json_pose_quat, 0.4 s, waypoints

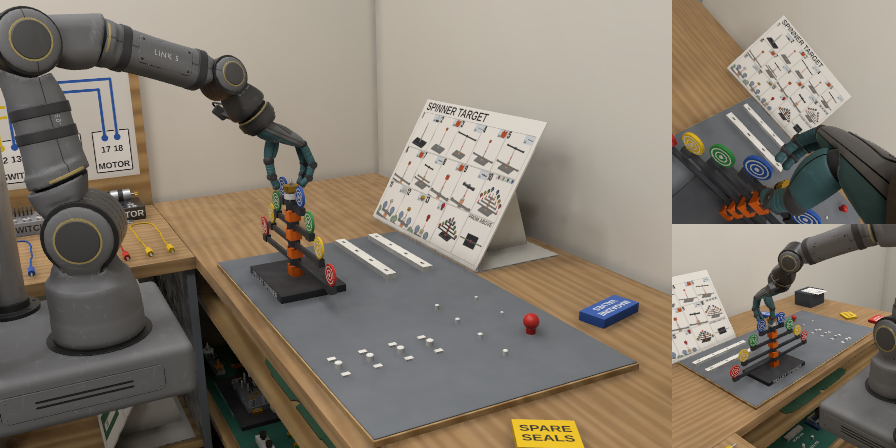R 414 129 191, 1 -1 -100, 100 -1 1, 33, tips 13 16 104, 20 62 105, 5 62 105. Base. Camera -5 -1044 487, 38 88 -29, 91 -41 -4
{"arm": {"position": [0.414, 0.129, 0.191], "rotation": [0.005, 0.710, 0.704, -0.001], "gripper": 0.033, "thumb": [0.013, 0.016, 0.104], "index": [0.020, 0.062, 0.105], "middle": [0.005, 0.062, 0.105]}, "base": [0.000, 0.000, 0.000]}

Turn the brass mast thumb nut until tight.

{"arm": {"position": [0.401, 0.094, 0.191], "rotation": [0.004, 0.708, 0.706, 0.000], "thumb": [0.013, 0.017, 0.104], "index": [0.020, 0.061, 0.105]}, "base": [0.000, 0.000, -0.001]}
